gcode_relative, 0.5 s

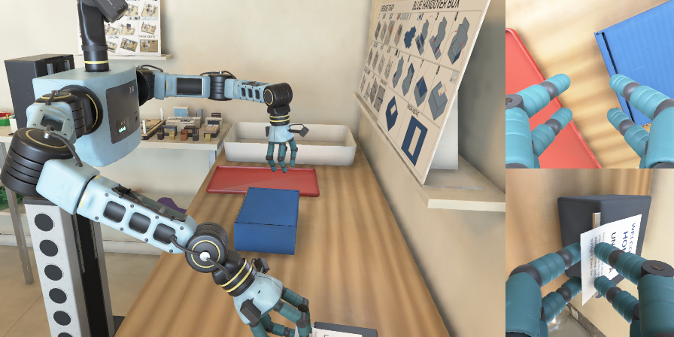R 614 -517 84, 70 -5 -72, 71 -4 70, 6, tips 18 -11 131, 19 12 131, -19 12 131, -19 -14 131. L 553 147 151, 10 0 -99, -41 -91 -4, 34, tips 19 25 131, 19 -25 131, -19 -25 131, -19 25 131. Base. Camera 598 -1072 592, -11 93 -35, 99 12 1

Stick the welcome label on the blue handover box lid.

T1 G91 G1 X0.0 Y0.0 Z0.0 A0.0 B0.0 C0.0 S0.5
T1 M100 (thumb) 0.0 1.3 0.3
T1 M100 (index) 0.0 -0.8 0.2
T1 M100 (middle) 0.0 -1.0 0.2
T1 M100 (ring) 0.0 5.5 0.0
T2 G91 G1 X0.0 Y0.0 Z0.0 A0.0 B0.0 C0.0 S34.4
